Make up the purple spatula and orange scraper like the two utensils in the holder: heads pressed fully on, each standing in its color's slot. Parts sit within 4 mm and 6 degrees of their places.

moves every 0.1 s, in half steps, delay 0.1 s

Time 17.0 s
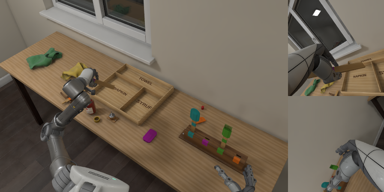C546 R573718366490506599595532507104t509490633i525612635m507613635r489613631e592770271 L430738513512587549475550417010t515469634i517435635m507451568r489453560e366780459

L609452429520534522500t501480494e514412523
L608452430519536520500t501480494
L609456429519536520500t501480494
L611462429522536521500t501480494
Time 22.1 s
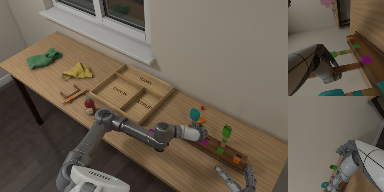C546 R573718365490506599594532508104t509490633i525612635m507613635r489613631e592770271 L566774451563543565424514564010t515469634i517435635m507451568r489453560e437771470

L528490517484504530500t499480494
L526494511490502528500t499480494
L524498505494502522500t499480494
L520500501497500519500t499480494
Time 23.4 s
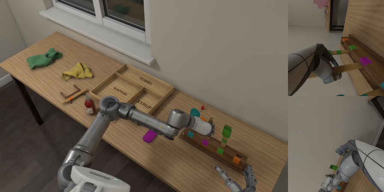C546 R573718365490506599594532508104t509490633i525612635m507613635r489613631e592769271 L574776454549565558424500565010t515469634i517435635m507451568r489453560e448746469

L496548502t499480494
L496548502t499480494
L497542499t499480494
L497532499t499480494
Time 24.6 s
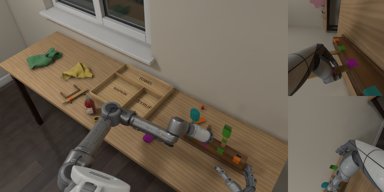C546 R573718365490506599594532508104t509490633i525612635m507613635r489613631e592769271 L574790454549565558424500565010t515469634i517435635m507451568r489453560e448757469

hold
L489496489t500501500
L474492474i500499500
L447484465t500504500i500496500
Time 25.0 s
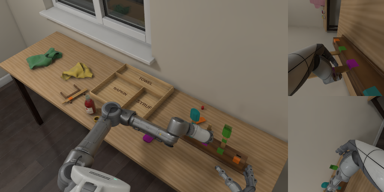C546 R573718365490506599594532508104t509490633i525612635m507613635r489613631e592769271 L574790453549565558424500565013t515471634i517433635m507451568r489453560e448757469

L413474477t499507500i500490500m500501505r500502505
L387468505t498510500i499487500m500501504r500503507
L375466544497496499500t498510500i499488500m500502508r500503507e378468528
L374468573493488494500t499506500m500501508r500501506e362474522
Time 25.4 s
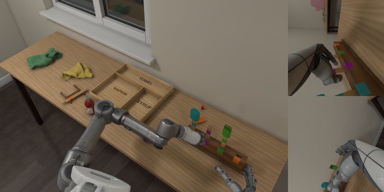C546 R573718365490506599594532508104t509490633i525612635m507613635r489613631e592769271 L558785449549565558424500565024t514478634i516424635m507452571r489455564e435755473

L376468587486478486500t500501500
L380468588476468477500t500499500m500500504r500500503
L384470586471458471500
L388472585467452466500m500500501
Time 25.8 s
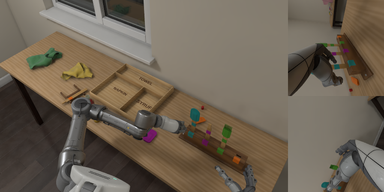C546 R573718365490506599594532508104t509490633i525612635m507613635r489613631e592770271 L533779464547566558416513553032t513483634i516416636m507453579r489456570e406754475

L391472581466450464500
L392472581466448464500
L394472580468448463500
L392474581468448463500e412524460
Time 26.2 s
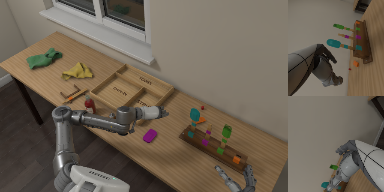C546 R573718365490506599594532508104t509490633i525612635m507613635r489613631e592770271 L511774481544569557411543516031t513483634i516416636m507453580r489456571e381763469

L392476579466448464500
L392476579466448464500
L391478577466448464500
L389480578468448463500
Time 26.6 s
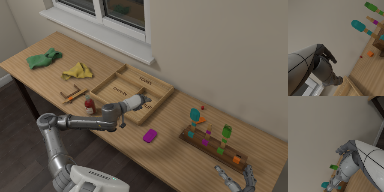C546 R573718366490506599594532508104t509490633i525612635m507613635r489613631e592770271 L489769497541573555426562473031t513483634i516416636m507453580r489456571e363766461

L386482576466446464500
L386484576467446466500e457502468
L386484575467446466500e463496472
L386484575466446464500
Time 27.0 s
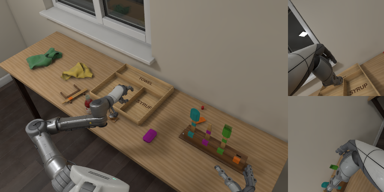C546 R573718366490506599594532508104t509490633i525612635m507613635r489613631e592770271 L467765512541575551459565436031t513483634i516416636m507453580r489456571e352767453

L386484575466448464500
L386484575466448464500
L386484575467446466500e493498494
L386484575467446466500e497494499
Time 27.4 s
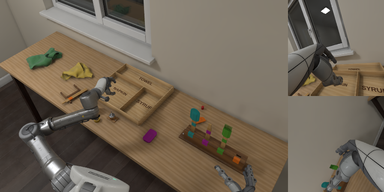C546 R573718366490506599594532508104t509490633i525612635m507613635r489613631e592770271 L444762527543577547502552414031t513483634i516416636m507453580r489456571e346768448

L385484573467446466500e504492505
L381486574466448464500e508488510
L378486576467450466500
L373498575471456471500
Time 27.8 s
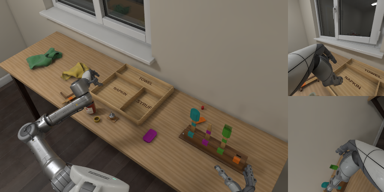C546 R573718366490506599594532508104t509490633i525612635m507613635r489613631e592770271 L422760542546577544543524413031t513482634i516416636m507453580r489456571e346767448

L370518568478466479500
L372550557486476486500
L380580540493486494500e481538475
L388600526e475550465
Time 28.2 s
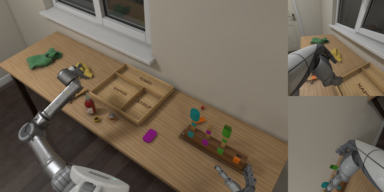C546 R573718366490506599594532508104t509490633i525612635m507613635r489613631e592770271 L396763556549577542565501424031t513482634i516416636m507453580r489456571e346768448

L395610519e478560462
L405614515500498500500e484558466
L418612512e492556471
L437602510e499548477
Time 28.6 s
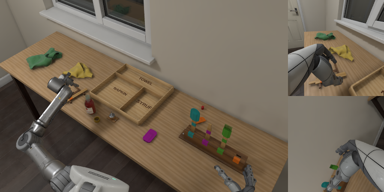C546 R573718366490506599595532508104t509490633i525612635m507613635r489613631e592770271 L375785561548577542566500425031t513482634i516416636m507453580r489456571e342779441

L460590508e505542485
L478574505
L494556502
L501532502
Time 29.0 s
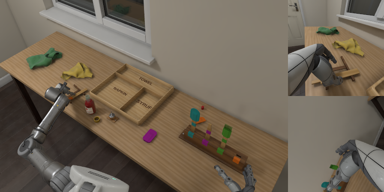C546 R573718366490506599595532508104t509490633i525612635m507613635r489613631e592770271 L366805563548577542566499425031t513482634i516416636m507453580r489456571e342787437

L502514499
hold
hold
hold
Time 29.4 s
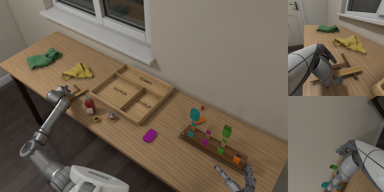C546 R573718366490506599595532508104t509490633i525612635m507613635r489613631e592770271 L366810564548577543567500425031t513482634i516416636m507453580r489456571e343790437

hold
L503496497
hold
L502496495
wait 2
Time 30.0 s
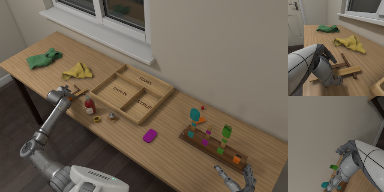C546 R573718366490506599595532508104t509490633i525612635m507613635r489613631e592770271 L366809564548577543567500425031t513482634i516416636m507453580r489456571e343790437

hold
L500506500t500497500i500503500
L502516499t501495500i501505500
L502524499500498500500i501506500
L500522500t501496500i500506500
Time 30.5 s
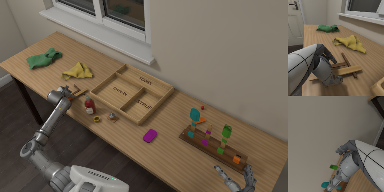C546 R573718366490506599595532508104t509490633i525612635m507613635r489613631e592770271 L366811564548577543567500425028t514480634i516419636m507453580r489456571e343791437

L500520500t501496500i500505500
L501514497t501496500i500505500
L501508497t501496500i500506500
Lt501496500i500506500
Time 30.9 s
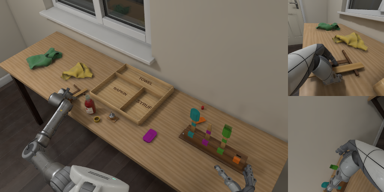C546 R573718366490506599595532508104t509490633i525612635m507613635r489613631e592770271 L366816564548577543567500426019t514475634i517425636m507453580r489456571e345794436

Lt501496500i500506500
Lt501496500i500506500
Lt501496500i501506500
Lt500499500i500502500
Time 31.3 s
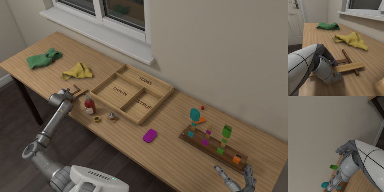C546 R573718366490506599595532508104t509490633i525612635m507613635r489613631e592770271 L366817564548577543567500426012t515471634i517432636m507453580r489456571e345794436

Lt500492498i501509497m500500499r500500499
Lt501484495i502516494m500500497r500500497
L499492498t502479493i503520492m500500496
L498470496t502480494i503518493r500500497
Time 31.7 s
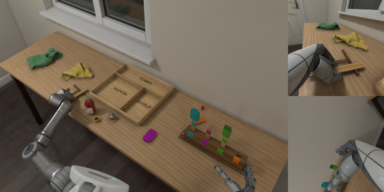C546 R573718366490506599595532508104t509490633i525612635m507613635r489613631e592770271 L366817564548577543567500426010t515470634i517435635m507453579r489456570e345794436

L500442494t502479494i504519493m500500497r500500497
L500408494t502479494m500500497r500500497e482448509
L500382496t502479494m500500497r500500497
L506362493t502480494m500500497r500499497
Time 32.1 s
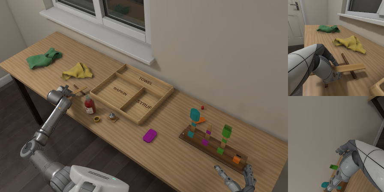C546 R573718366490506599595532508104t509490633i525612635m507613635r489613631e592770271 L366807564548577543567500426009t515469634i519435636m507453575r489456566e343789437

L516356487t502480494i501520492m500500497r500499497
L542366470t502480494m500500497r500499497e491434515
L569386452500502500500t502480494m500500497e492450507
L595416436499508503500t503480494m500499497r500499498e494468502
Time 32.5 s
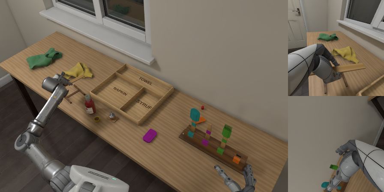C546 R573718366490506599595532508104t509490633i525612635m507613635r489613631e592770271 L370779561548577543568500426009t515469634i518435635m507453571r489455562e340775440

L611440427497514503500t502480494i503519493e496474502
L617454422496524506500t502480494m500499499r500498499
L619458421497534508500t502480494
L620458423498544512500t502479494
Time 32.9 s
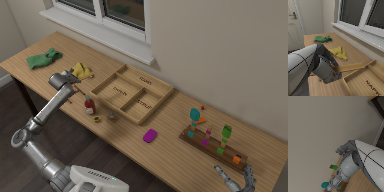C546 R573718366490506599595532508104t509490633i525612635m507613635r489613631e592770271 L391765547549578538561501421009t515469634i517435635m507452568r489454560e339769441

L620458423500552515500t502479494e505456511
L622458422502556516500t502480494
L621458420506558515500t503480494
L621458420510558515500t503479494
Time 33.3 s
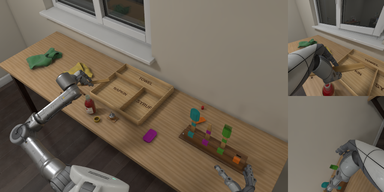C546 R573718366490506599595532508104t509490633i525612635m507613635r489613631e592770271 L416757531550584522532506405009t515469634i517435635m507452568r489453560e340761443

L621458420513558516500t503479494
L623458420517556515500t503480494
L623456420519554516500t503480494
L614460425521550515500t503480494
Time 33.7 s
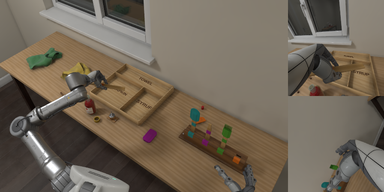C546 R573718366490506599595532507104t509490633i525612635m507613635r489613631e592770271 L441749515546588511492517402009t515469634i517435635m507452568r489453560e344749447

L603462430522546512500t503479494e543460530
L604464427523546510500t503479494e570522560
L615462423527548513500t503480494
L625468419529548514500t503480494
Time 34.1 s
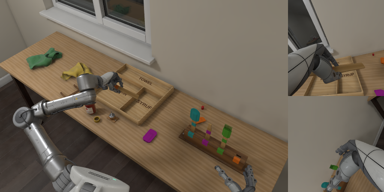C546 R573718365490506599595532507104t509490633i525612635m507613635r489613631e592770271 L462742500539591511459529414009t515469634i517435635m507452568r489453560e352741453

L627476414532546515500t503479494
L626492412534544514500t503479494
L624506413538544515500t503479494
L622520413538542515500t503480494
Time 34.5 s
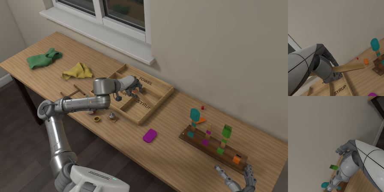C546 R573718366490506599594532507104t509490633i525612635m507613635r489613631e592769271 L488737484533592520430539439009t515469634i517435635m507452568r489453560e376746468

L619528415538542513500t503480494
L619532415539540512500t503479494
L619534415542538513500t503479494
L619534415544536512500t503479494
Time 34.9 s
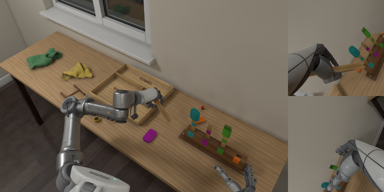C546 R573718366490506599594532507104t509490633i525612635m507613635r489613631e592769271 L513742467532588536413542474009t515469634i517435635m507452568r489453560e403749475

L619534415544536512500t503479494
L617536416544536512500t503479494
L617536416546534512500t503479494e623502478
L616536418547532509500t503479494e617500470
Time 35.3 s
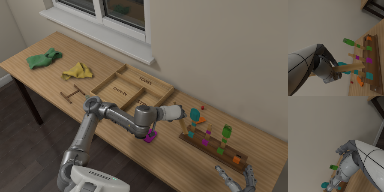C546 R573718365490506599594532507104t509490633i525612635m507613635r489613631e592769271 L538749450534576555407535510009t515469634i517435635m507452568r489453560e431751474

L616536418547532509500t503479494e614500462
L616536420548530511500t503479494e612494457
L616538420549530510500t503479494e608492447
L616538420549528508500t503479494e605494440
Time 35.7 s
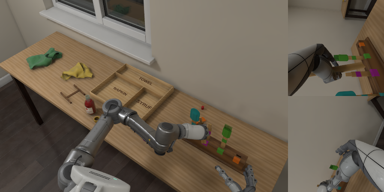C546 R573718365490506599594532507104t509490633i525612635m507613635r489613631e592769271 L563756434542558569410518539009t515469634i517435635m507452568r489453560e455749466

L615538421549526508500t503479494e600492433
L611538429544522508500t503479493e593492427
L605538440537518506500
L593536462528514504500
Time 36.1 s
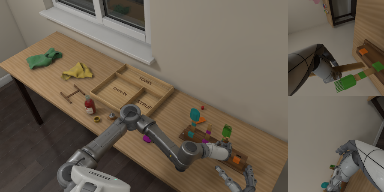C546 R573719365490506599594532507104t509490633i525612635m507613635r489613631e592769271 L588763418552536578418495557009t515469634i517435636m507452568r489453560e477746451

L575540489518510501500t503480494
L552536511511508500500e524514473
L531530524504506500500e508504493
L515518522
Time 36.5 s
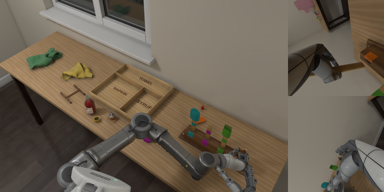C546 R573718365490506599594532507104t509490633i525612635m507613635r489613631e592769271 L605770413557524579423483561009t515469634i517435636m507452568r489453560e487748441

L503510514500500500500
L500500504500500500500
hold
hold
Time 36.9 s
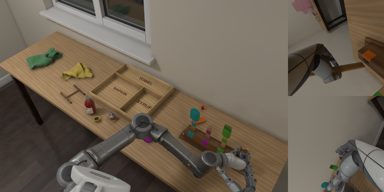C546 R573718365490506599594532508104t509490633i525612635m507613635r489613631e592769271 L607773415558524578424482562009t515469634i517435636m507452568r489453560e487748441

hold
L494498502
L493498503
hold
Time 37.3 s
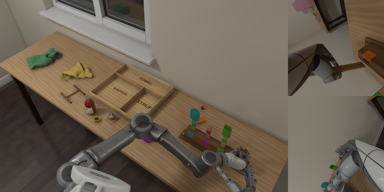C546 R573718365490506599594532508104t509490633i525612635m507613635r489613631e592769271 L607773416558524578424482562009t515469634i517435636m507452568r489453560e487748441

hold
hold
L493504499498502501500
L490508497495502504500
L489508494
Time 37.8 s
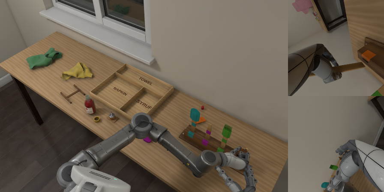C546 R573718365490506599594532508104t509490633i525612635m507613635r489613631e592769271 L606773416558524578424482563009t515469634i517435636m507452568r489453560e486749442

L487504490
L488504487
L492504490
L497502493498500501500
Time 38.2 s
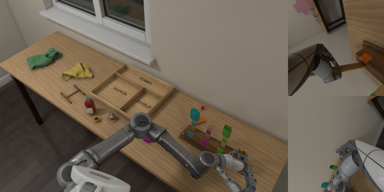C546 R573718365490506599594532508104t509490633i525612635m507613635r489613631e592769271 L605775414558527577425482563009t515469634i517435636m507452568r489453560e486749442

L502498495495500504500
L510494504489498509500
L515488511482496514500
L516484519474496515500
